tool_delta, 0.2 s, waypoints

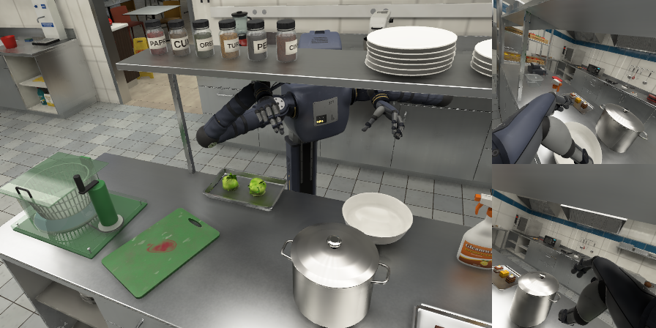R 63 559 1046, 28 75 -60, -16 -58 -80, 72, tips 15 4 125, 24 90 126, 6 90 125, -10 40 66, -21 39 60. L 426 644 1135, -55 52 -65, -67 19 72, 96, tips 15 12 123, 21 -106 124, 4 -106 125, -13 -107 122, -28 -104 102. Camera 978, -5 55 84, 100 9 0

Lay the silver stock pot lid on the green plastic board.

R504513519500493509501t500500500i500501500m500500500r500500500l500499500 L500500500
